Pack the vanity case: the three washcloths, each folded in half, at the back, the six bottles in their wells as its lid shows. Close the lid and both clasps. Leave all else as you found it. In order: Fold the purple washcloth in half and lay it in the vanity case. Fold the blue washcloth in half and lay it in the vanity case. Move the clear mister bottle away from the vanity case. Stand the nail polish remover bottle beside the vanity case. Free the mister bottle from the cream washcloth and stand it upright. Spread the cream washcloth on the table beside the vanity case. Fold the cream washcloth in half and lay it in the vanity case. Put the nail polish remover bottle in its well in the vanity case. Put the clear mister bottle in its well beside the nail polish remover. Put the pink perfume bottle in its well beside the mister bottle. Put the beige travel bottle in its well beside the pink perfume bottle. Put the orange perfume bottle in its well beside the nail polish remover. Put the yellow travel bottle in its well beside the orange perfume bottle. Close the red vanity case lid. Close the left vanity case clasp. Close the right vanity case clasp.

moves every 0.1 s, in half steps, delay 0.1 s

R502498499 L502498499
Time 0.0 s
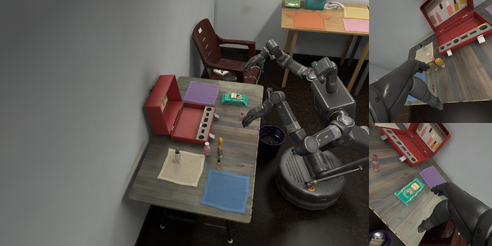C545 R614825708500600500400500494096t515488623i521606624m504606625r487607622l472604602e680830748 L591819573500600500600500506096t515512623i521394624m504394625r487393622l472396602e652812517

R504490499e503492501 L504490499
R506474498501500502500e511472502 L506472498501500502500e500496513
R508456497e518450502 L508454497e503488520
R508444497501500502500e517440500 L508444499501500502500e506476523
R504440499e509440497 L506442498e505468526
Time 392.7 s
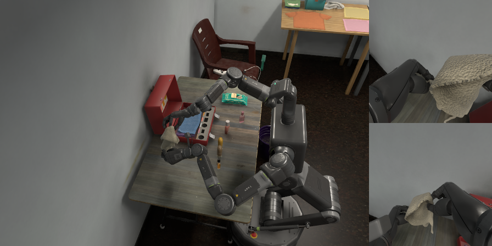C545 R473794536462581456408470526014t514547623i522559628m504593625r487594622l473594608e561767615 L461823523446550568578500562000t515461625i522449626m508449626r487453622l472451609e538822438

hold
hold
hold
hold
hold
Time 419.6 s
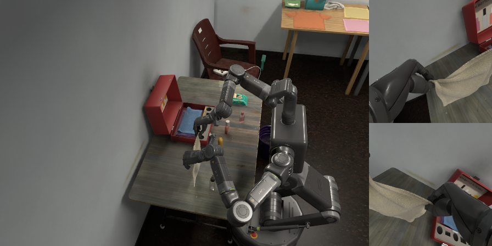C545 R508819549482597486404486525000t517541625i522554626m504547625r487547622l473549610e567770625 L496819500491598520597514479000t515460625i521449626m509449626r487453622l472451609e549796413

R483524506501502504500 L483524506500500506500
R479526507501502504500 L479524507
R479524507502500506500 L477524508501498504500
R477524508 L479524507501498504500
R477522508500500506500 L479524507500500506500
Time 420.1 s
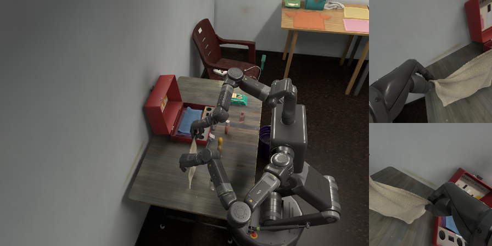C545 R502827551479597488405482525000t517541625i522554626m504547625r487547622l473549610e564776625 L490827502487597521596518480000t515460625i521449626m509449626r487453622l472451609e549801414

R479524507 L479524505500500506500
R479524507499502504500 L479522507
R479524507501502504500e494512494 L477522508501498504500
R479524507501500504500e493512492 L477524508501498504500
R479522507501500504500e494516494 L479522505501500504500
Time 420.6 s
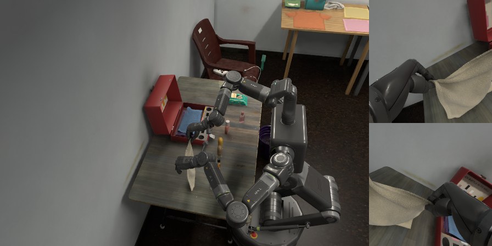C545 R495834553475596489406479526000t517541625i522554626m504547625r487547622l473549610e563780624 L483834503483596522596521481000t515460625i521449626m509449626r487453622l472451609e547804416

R477522508e494520494 L479522505499500504500
R477522508499500504500e497514497 L477522508
R477524508e497514497 L479524507501498504500
R479524507501500504500e493520492 L479524507
R479524505501502504500e493522492 L479524505501500504500
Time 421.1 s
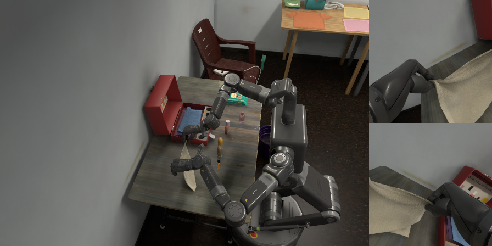C545 R489840554473596489406476526000t517541625i522554626m504547625r487547622l473549610e562784623 L477841505480596522595524481000t515460625i521449626m509449626r487453622l472451609e546807418

R477522508e496520495 L477522508499500504500
R479520507499500504500e496516495 L477522508
R479524507499500504500 L479524507501498504500
R477524508 L479522507
R477522508501500504500 L477520506501500504500e492506513
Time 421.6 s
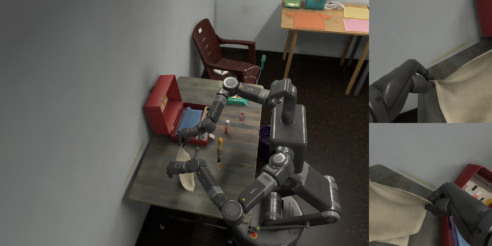C545 R482848556470595490407473527000t517541625i522554626m504547625r487547622l473549610e560790620 L470848507478595523595527482000t515460625i521449626m509449626r487453622l472451609e544812422

R479522507 L477522506499500504500
R479522507499502504500 L477522508
R477522508 L479522507501498504500
R477522508501500504500 L477522508
R477522508501500504500 L477520506499500504500
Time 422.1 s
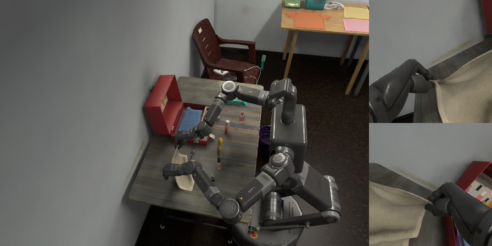C545 R476854557468594491408471527000t517541625i522554626m504547625r487547622l473549610e559794618 L464854508475594523594529483000t515460625i522449626m509449626r487453622l472451609e542814425

R477522508 L477522506
R475520509499500504500e492512484 L477522508501500504500
R477520506e492512482 L477520506
R477520508501500504500 L475520507501498504500
R477522508 L475522507
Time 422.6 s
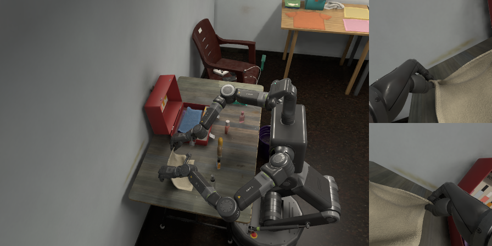C545 R468861559465593491409468527000t517541625i522554626m504547625r487547622l473549610e557799614 L456861510473593524593532483000t515460625i522449626m509449626r487453622l472451609e540818431

R477522508501502502500 L477522508
R475520509499502504500 L477520508499500504500
R477520508 L477520508
R479522507501500504500t504544473 L477520506501498504500
R477520508501500504500 L479520507501498504500
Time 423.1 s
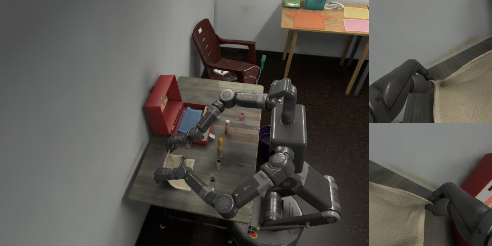C545 R462867560463593492410466527000t517542625i522554626m504547625r487547622l473549610e556804610 L450867511471593524593534483000t515460625i522449626m509449626r487453622l472451609e539821436

R479522507501500504500 L481520507499500504500
R483516506 L483518506499500504500
R489512504499502504500 L486514503
R492506503 L492508503
R497504503 L496502501501500502500
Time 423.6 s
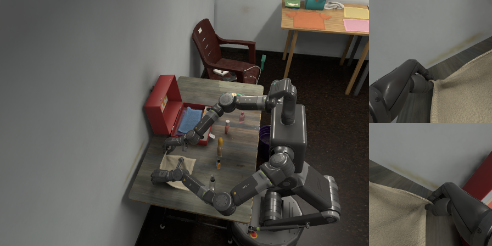C545 R456872562460591493411463528000t517542625i522554627m504547625r487547622l473549610e556809605 L444873513468592524592536484000t515460625i522449626m509449626r487453622l472451609e538824441

R499500503 L499500503
hold
hold
hold
Rt503538477i497477488m501491494r500503501l499502500 Lt505460477i497523489m496511494r500497500l499497500
Rt500515492i499495497m500507499r499512501l497512502 Lt502483491i499501499m496498498r499488501l498488502
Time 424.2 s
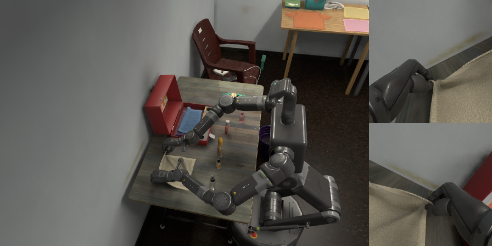C545 R456873562460591493411463528000t518542625i522555626m504547625r487547622l473550609e556809604 L444873513468591524592537484000t515460625i521449626m506449626r487452622l472451609e538825442

Rt498485499i499516500m500520501r498529502l498525501 Lt500514499i500482500m498479499r499477502l499477501
Rt497473500i499519499m499524501r499526500l501525499 Lt500525500i500476500m501474500r500477500l500476500
Rt497469501i499522498m500527500r501516499l502516498 Lt500529500i499478498m500478500r501486499l501485499
Rt499484500i500511499m500514499r502507498l502508499 Lt500515500i500488499m500491500r501490498l501491499
Rt500496500i500504500m500505500 Lt500504500l502495499
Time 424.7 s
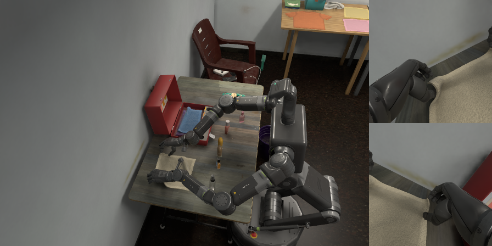C545 R456873562460591493411463528048t514515624i521578625m504578625r487577622l472578610e556809605 L444873513468591524592537484048t515485624i521423625m504422625r487426622l471423610e538825442

Lr500496500
Rm500499500 Lt500499500
Ll500499500
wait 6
L502496499
R504496505 L501496496
R503492509e499490503 L498494488e498490494
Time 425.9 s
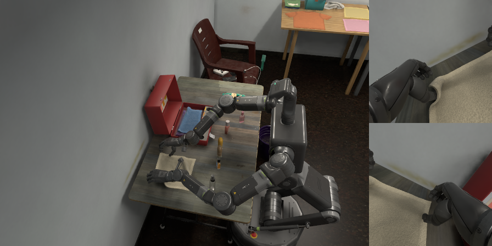C545 R456873562460591493411463528047t515516624i521578625m504578625r487579621l473580610e556809605 L444873513468591524592537484048t515484624i521422625m504422625r487422622l473419609e538825442

R503488514 L497494480500498500500e499488490
R505484515 L494490470
R507482519 L494490464
R506476517 L495482466
R508470512501500496500 L501476472499500498500
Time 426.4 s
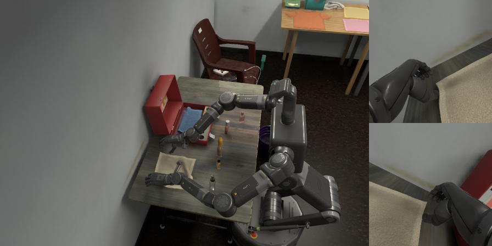C545 R457869566460591493411463528047t515516624i521578625m504578625r487579621l473580610e556806609 L442871504468591524592537485048t515484624i521422625m504422625r487422622l473419609e538821437

R512460504502498493500 L506464481496500495500
R515454499501498491500 L511456490495500493500
R515452495501498489500e498458505 L516450497495502491500
R514450493501498489500e496456501 L518452498494502489500
R518452490501498489500e499460503 L519452500494502489500
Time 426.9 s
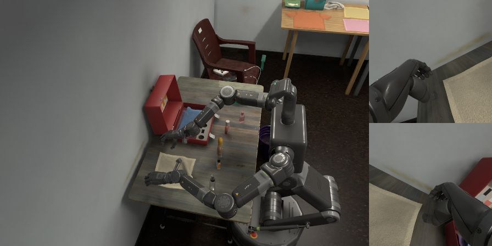C545 R459859566467594493409469526047t515516624i521578625m504578625r487579621l473580610e556799612 L444862501473594521594531483048t515484624i521422625m504422625r487422622l473419609e538815433

R522460490500498487500e499468503 L524456502494502489500
R525464487500498487500e501470502 L530460507494502489500
R529470486500498487500e500474500 L536466511494502489500
R532476483499500485500e502474499 L540472512494502487500
R534478482499500485500 L542474511494502487500
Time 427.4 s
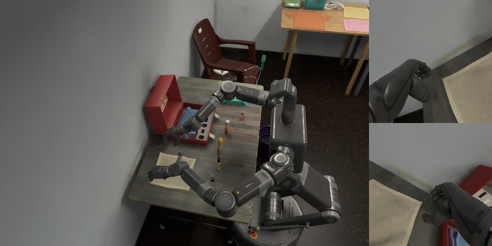C545 R467850562479597493405481525047t515516624i521578625m504578625r487579621l473580610e557788613 L453852503484597516596519480048t515484624i521422625m504422625r487422622l473419609e537807430

R535478479499498485500 L543472513494502487500
R536478481499498485500 L543472515494502487500
R536480481499498485500 L541474515494502487500
R534480482500498487500 L541476513495502487500e493478505
R530482483500498487500 L538478512495502487500
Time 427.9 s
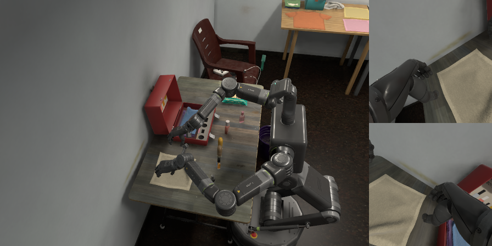C545 R475845557490599492403493524047t515516624i521578625m504578625r487579621l473580610e557784613 L463846505494599512597508478048t515484624i521422625m504422625r487422622l473419609e537803430

R525484487499500490500 L530480508494500489500
R520486491499500492500 L524484509495500493500
R513492495 L515490507
R508494497499498498500 L510494503499500498500
L505496502
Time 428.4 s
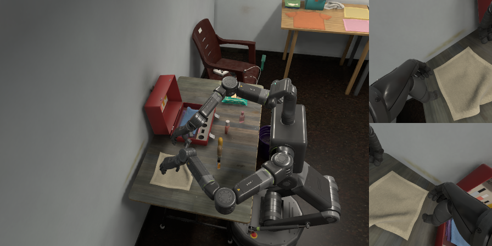C545 R480843553498600492403500523047t515516624i521578625m504578625r487579621l473580610e557781612 L470843507501600508597501478048t515484624i521422625m504422625r487422622l473419609e536800430

hold
hold
hold
R501502502 L500502500
R498508501 L499506503
R494518502 L497516503
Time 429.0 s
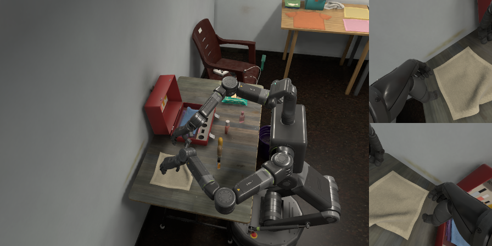C545 R480843553498600492403500523047t515516624i521578625m504578625r487579621l473580610e557782612 L469843507501600509597501478048t515484624i521422625m504422625r487422622l473419609e536800431

R490528501500498500500e494514489 L493526505502500499500
R485538501498498501500e494520487 L491540505502498499500
R484546501498498501500 L487546506
R482552504498498501500 L487550506502498499500
R482554502498496501500 L490554508502496499500
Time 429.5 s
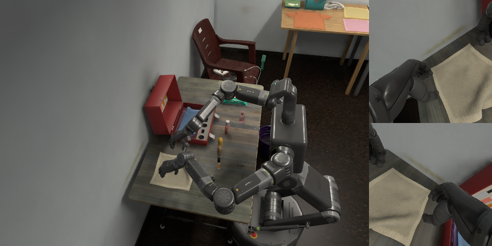C545 R476853554498600491402500521047t515516624i521578625m504578625r487579621l473580610e555786610 L466853508502600510598500479048t515484624i521422625m504422625r487422622l473419609e535803432

R487554500 L491556505
R492556501 L495556504
R497556503e497532486 L499554503
R501554502e498528488 L501552502
R503542501 L503544501e499514509
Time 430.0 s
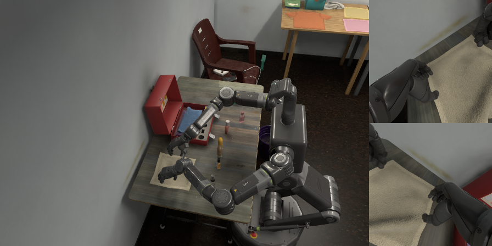C545 R473869554499600490402501520047t515516624i521578625m504578625r487579621l473580610e554796606 L464868509502599510598500480048t515484624i521422625m504422625r487422622l473419609e535811436

R504536501 L503536501
R501520502 L501520502
R503514501 L503512501
L503504501
hold
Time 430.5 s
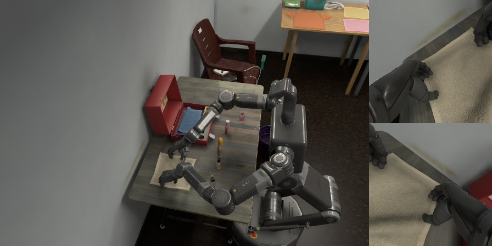C545 R473876554498599490402500520047t515516624i521578625m504578625r487579621l473580610e554801604 L464876509502599510598500480048t515484624i521422625m504422625r487422622l473419609e535814437

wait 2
R502498499
R502502499 L503500501
R502506499
R503506501 L503502501
R503506501
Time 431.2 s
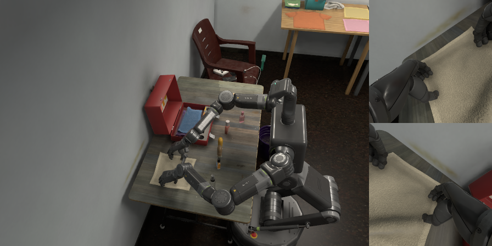C545 R473877553498600490402500520047t515516624i521578625m504578625r487579621l473580610e554802604 L464876509502599510598500480048t515484624i521422625m504422625r487422622l473419609e535814437

R504508501 L503502501
R504510499 L501502502
R504510499m500501501 L501502502
R504510499 L501502502
hold
